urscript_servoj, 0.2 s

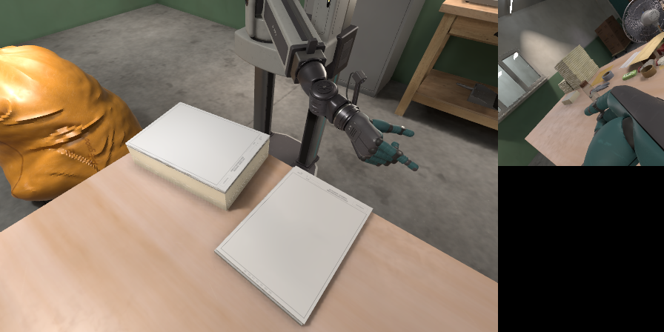R joints -52 78 19 103 -22 -23, 380 614 276, -36 92 -16, 93 36 3, 65, tips 15 -10 122, 16 103 119, 6 38 89, -9 32 84, -20 34 77. Torso joints 642. Camera 903 603 656, -52 -43 -74, -64 77 0
servoj([-0.9087, 1.3639, 0.019, 1.7945, -0.3887, -0.3994])
rq_move(76)
set_thumb([0.015, -0.010, 0.122])
set_index([0.016, 0.103, 0.119])
set_middle([0.006, 0.038, 0.089])
set_ring([-0.009, 0.032, 0.084])
set_little([-0.020, 0.034, 0.077])
set_torso([0.642])

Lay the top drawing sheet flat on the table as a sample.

rq_move(77)
set_middle([0.006, 0.037, 0.088])
set_ring([-0.008, 0.031, 0.079])
set_little([-0.018, 0.032, 0.071])
